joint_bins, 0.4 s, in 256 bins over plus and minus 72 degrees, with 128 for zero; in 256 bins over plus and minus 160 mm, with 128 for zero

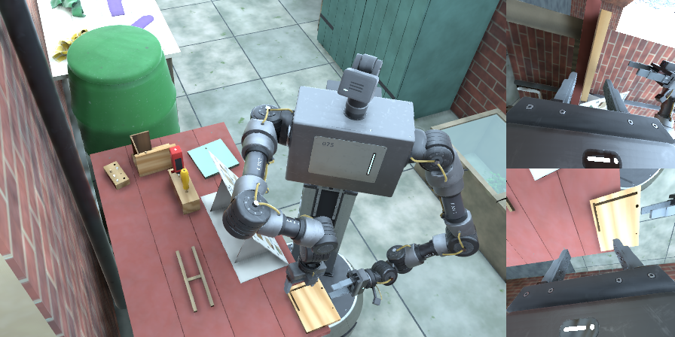R joints 97 3 -115 115 -71 -5 -12, 413 -74 169, 6 -9 -99, -52 85 -11, 79. L joints 12 35 -93 88 38 25 -59, 323 56 9, 53 -85 0, 0 0 100, 50. Torso joints 836. Base. Camera 1172 -139 1576, -65 -9 -75, -18 98 4

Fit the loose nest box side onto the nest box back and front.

128 128 128 128 128 128 128 184 130 122 129 124 125 125 128 116 128 128 128 128
